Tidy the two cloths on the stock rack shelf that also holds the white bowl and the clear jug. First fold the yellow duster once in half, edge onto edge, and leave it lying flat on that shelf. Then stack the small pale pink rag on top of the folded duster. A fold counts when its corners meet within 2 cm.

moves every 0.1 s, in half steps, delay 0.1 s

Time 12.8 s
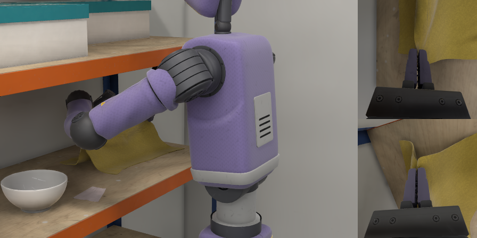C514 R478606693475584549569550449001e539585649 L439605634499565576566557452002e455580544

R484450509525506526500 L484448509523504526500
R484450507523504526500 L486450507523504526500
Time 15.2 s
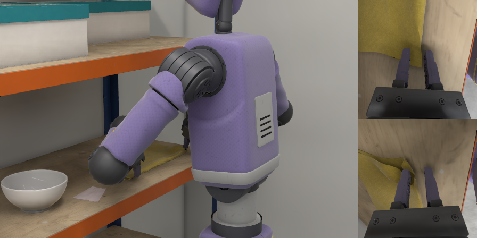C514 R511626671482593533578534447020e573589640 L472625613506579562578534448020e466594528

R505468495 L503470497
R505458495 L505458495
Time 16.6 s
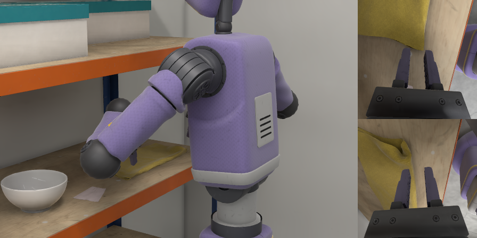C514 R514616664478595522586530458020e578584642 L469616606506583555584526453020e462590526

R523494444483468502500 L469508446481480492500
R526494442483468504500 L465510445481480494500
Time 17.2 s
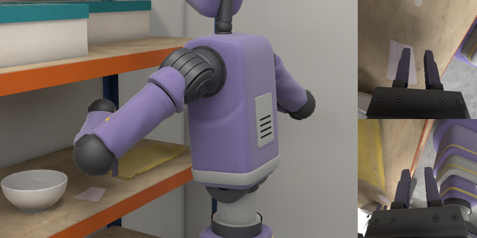C514 R522613647470595494595529487020e588583633 L458620589502593538595510471020e461585515

R519484461486476507500 L478532462484482498500
R511490478491486504500 L488520479490490500500
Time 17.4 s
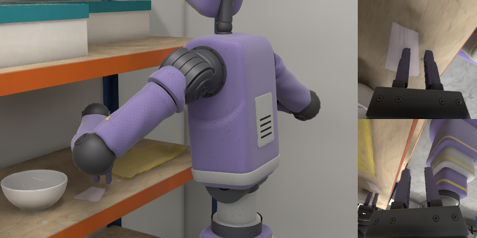C514 R524612641469594485595531496020e590583630 L454623583501595532597506478020e461584513

L497506493496496499500
hold
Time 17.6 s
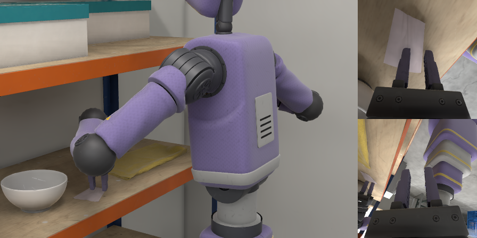C514 R526611639468593479595533500020e591583629 L453626581500596528598505482020e461584512

hold
L502506500
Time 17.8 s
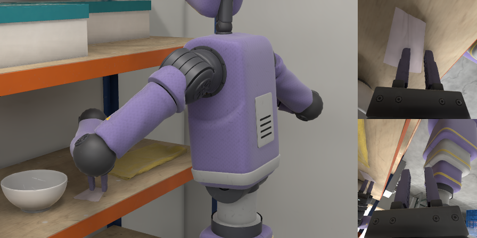C514 R526611639468592479595532501020e591583629 L453626581500596527598504483020e461584513

L504514501
L504514501
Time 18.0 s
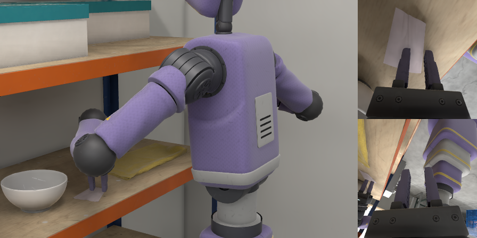C514 R526611639468592479595532501020e591583629 L453627581500596527598504483020e461584513

L502510498
hold
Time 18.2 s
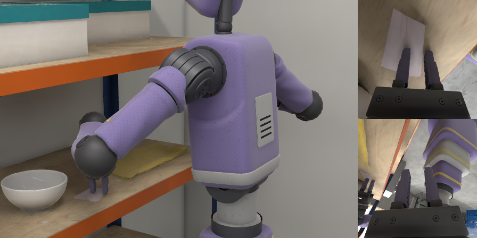C514 R526611639468592479595532500020e591583629 L453628581500596527598505483020e462585513

hold
L500502498500500500497
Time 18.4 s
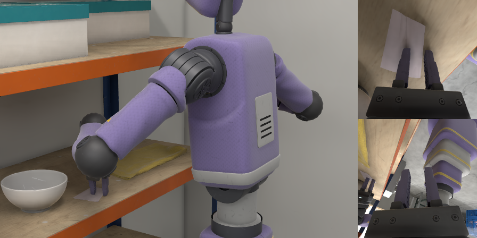C514 R526611639468592479595532500020e591583629 L453629581500596527598505483020e462585513

hold
L500500498500500500497
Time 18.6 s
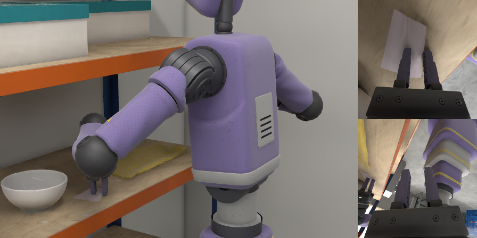C514 R526611639468592479595532500020e591583629 L453629581500596527598505483017e462585513

hold
L502502498500500500497
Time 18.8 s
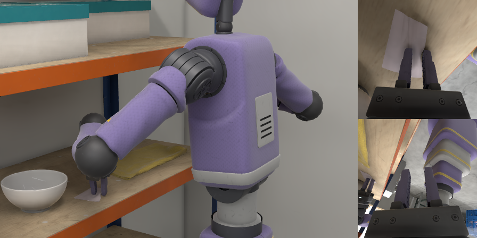C514 R526611639468592479595532500020e591583629 L453629581500596527598505483015e462585513

hold
L502502498500500500497
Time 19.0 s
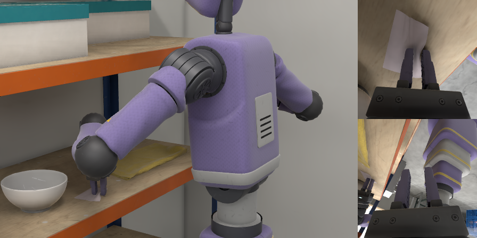C514 R526611639468593479595532500020e591583629 L453629581500596527598505483012e462585513

hold
L502502498500500500497
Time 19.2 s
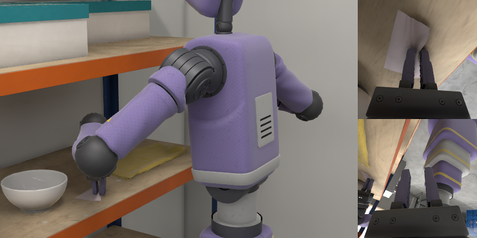C514 R526611639468592479595532500020e591583629 L453629581500596527598505483008e462585513

hold
hold
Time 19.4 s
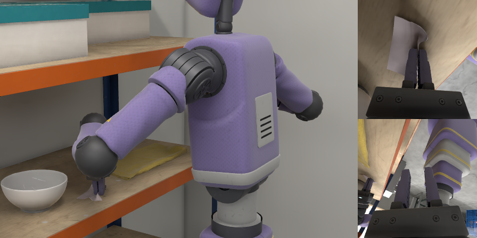C514 R526611639468592479595532500020e591583629 L453629582500596527598505483002e462585513

hold
L503480503502502500500
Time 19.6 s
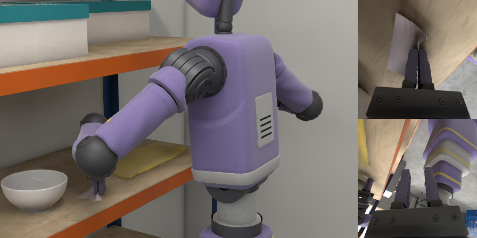C514 R526611639468592479595532500020e591583629 L453629582500596527598505483002e462585513

L504458509
L507442524502502500500
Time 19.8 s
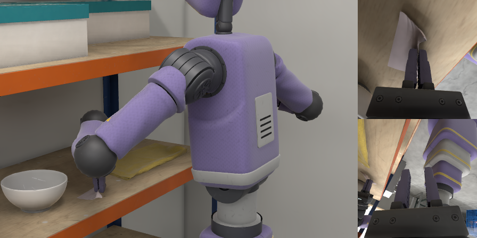C514 R526611639468593479595532500020e591583629 L453626582500596528598505482002e462585513

L511434543504504501500
L514438565504506501500
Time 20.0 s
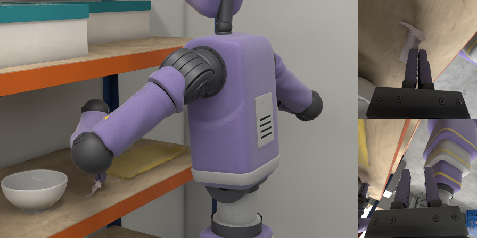C514 R526611639468593479595532500020e591583629 L454619586500596529598506482002e460584516

L517448580504506501500
L520460591506508501500
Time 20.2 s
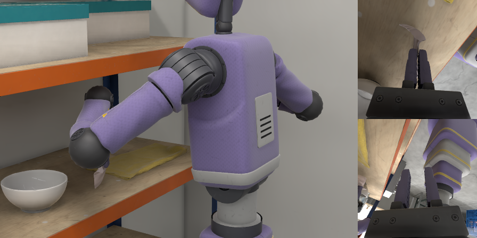C514 R526611639468593479595532500020e591583629 L456613594500595530598506479002e457584523

L521472595506508501500
L519480597506508501500
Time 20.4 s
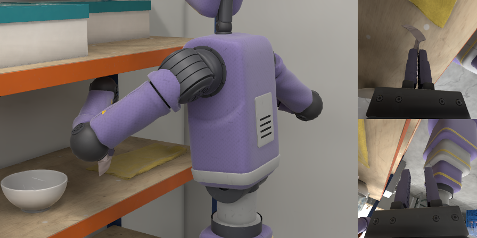C514 R526611639468593479595532500020e591583629 L458609604501595532597507477002e456583534

L519488597508508502500
L519498597508506502500
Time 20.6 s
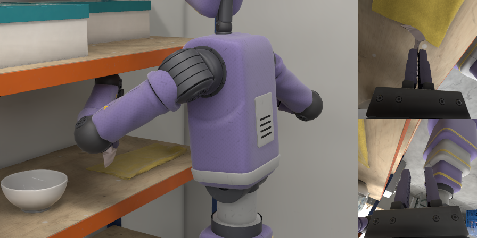C514 R526611639468593479595532500020e591583629 L460607616501594533596508474002e456582545

L521504597507506504500
L523514596507508504500
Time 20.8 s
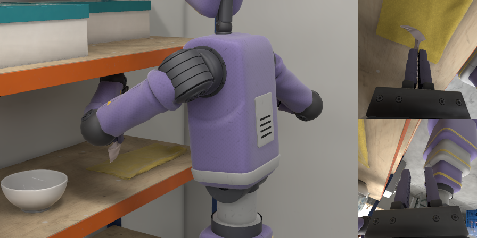C514 R526611639468593479595532500020e591583629 L462607627502594535595509472002e458580554

L526526592508508502500
L533540579508506502500
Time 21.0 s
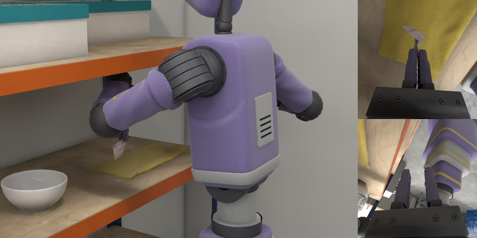C514 R526611639468593479595532500020e591583629 L464609638502593537594511469002e462578563

L539552564507506504500
L541558536
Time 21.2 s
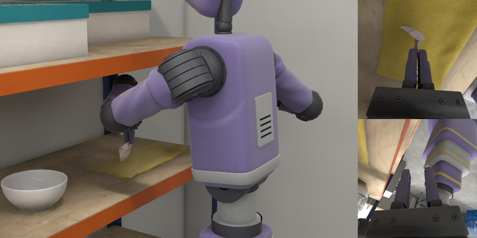C514 R526611639468593479595532500020e591583629 L468614646502592538594512467002e467577570

L539556509504502501500
L532544495
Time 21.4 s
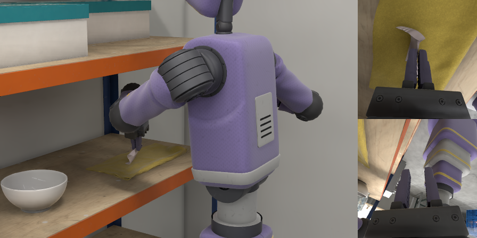C514 R526611639468592479595532500020e591583629 L473621650502592539593513466002e472578574

L525530489e517522496
L514514491e513514497
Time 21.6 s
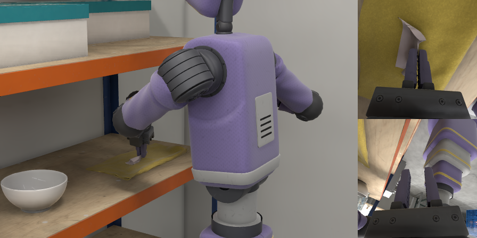C514 R526611639468593479595532500020e591583629 L476625649502592540593513466002e474581574

hold
hold
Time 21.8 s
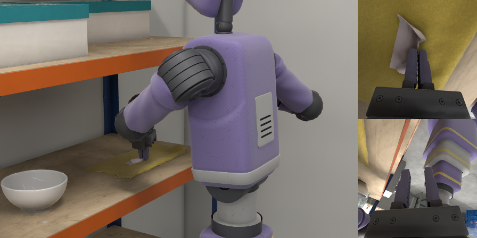C514 R526611639468592479595532500020e591583629 L477627649502592540593513466002e475583573

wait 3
L499498496
hold
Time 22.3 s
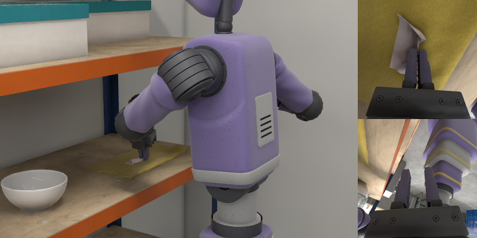C514 R526611639468592479595532500020e591583629 L477627649502592540593513466002e475583573

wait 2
L501496496500500500516
L501494496
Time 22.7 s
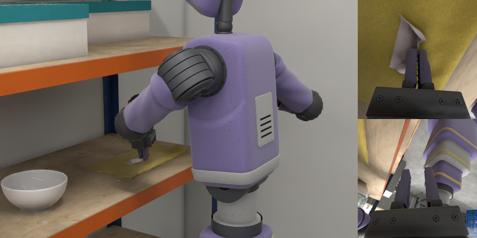C514 R526611639468592479595532500020e591583629 L477627649502592540593513466002e475583573

L501492496
L501490496502500500518
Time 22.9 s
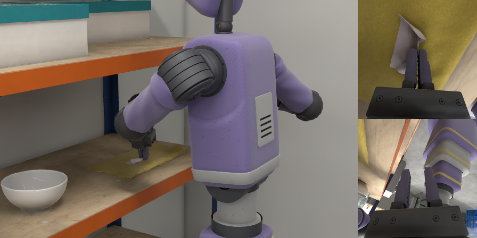C514 R526611639468592479595532500020e591583629 L477626649502592540593513466006e475583573

L501482496
L501472494498500500506
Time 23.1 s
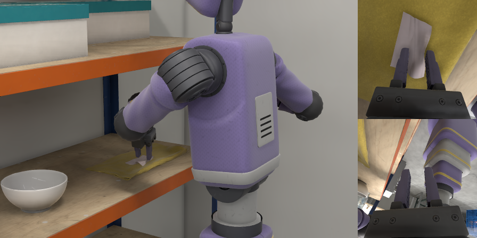C514 R526611639468592479595532500020e591583629 L477625649502591541593513466024e474583573

L507458477497502497500
L516450457494502492500
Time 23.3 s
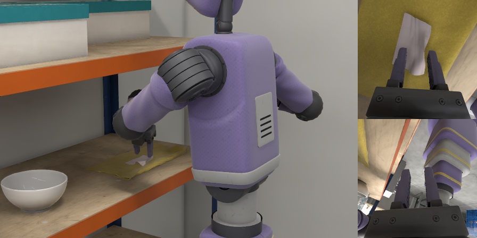C514 R526611639468592479595532500020e591583629 L477622648502592540593513466030e474582573

L524456432491502488500
L533468411487502485500
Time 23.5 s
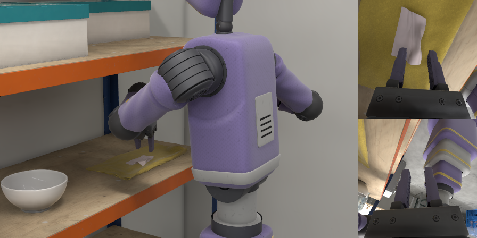C514 R526611639468592479595532500020e591583629 L479617644505592538593510465030e471582570

L537482400486504482500
L537490400486504482500
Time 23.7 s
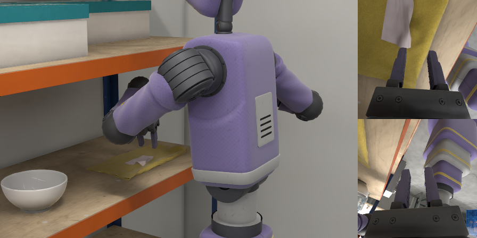C514 R526611639468592479595532500020e591583629 L482613635510593534593503464030e468584565

L538496398486504482500
L537498400486504482500e484516443
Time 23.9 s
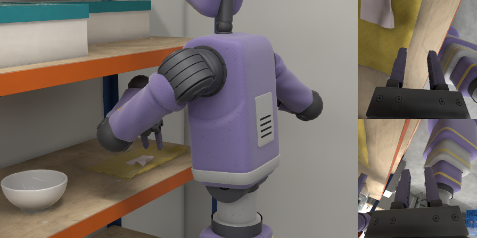C514 R526611639468592479595532500020e591583629 L486612624516594530593496462030e466587559

L532500413487502485500e485508449
L526500430489502487500e487502460
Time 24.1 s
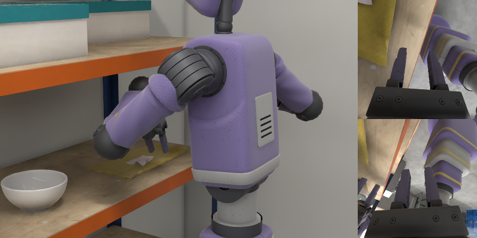C514 R526611639468592479595532500020e591583629 L490612613523594525591488461030e464589552

L516500458492502492500e490498479
hold
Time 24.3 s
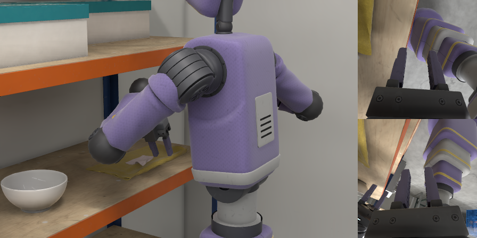C514 R526611639468592479595532500020e591583629 L493612606527594521591483461030e463589547

hold
hold
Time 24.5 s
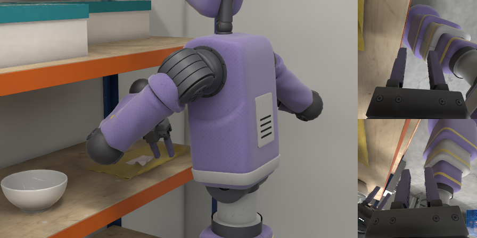C514 R526611639468592479595532500020e591583629 L493612604528594520590481461030e462589546

L501498496
hold
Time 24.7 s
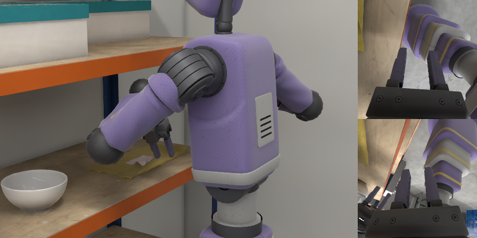C514 R526611639468592479595532500020e591583629 L493612604528594519590481461030e462589546

hold
hold
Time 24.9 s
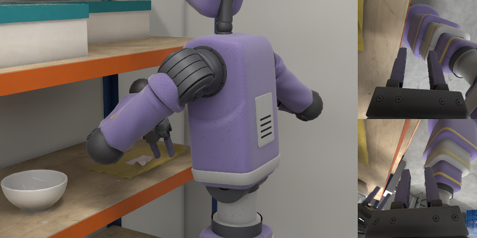C514 R526611639468592479595532500020e591583629 L493612604529594519590481461030e462589546

hold
hold
